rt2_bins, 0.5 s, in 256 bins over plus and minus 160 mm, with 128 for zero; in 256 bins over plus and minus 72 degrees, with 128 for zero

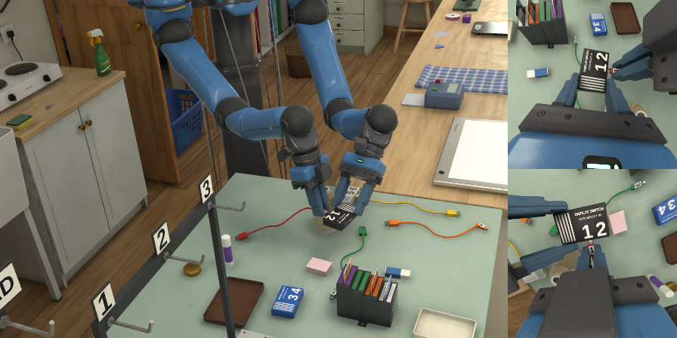R 737 13 113, 22 13 -97, 60 -80 3, 10. L 755 74 117, 43 -56 -71, -79 -61 0, 49. Base. Camera 1882 -352 916, -86 16 -49, 24 97 -9

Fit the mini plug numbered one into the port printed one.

0 133 133 130 129 126 129 254 124 124 128 126 129 125 149 128 128 128
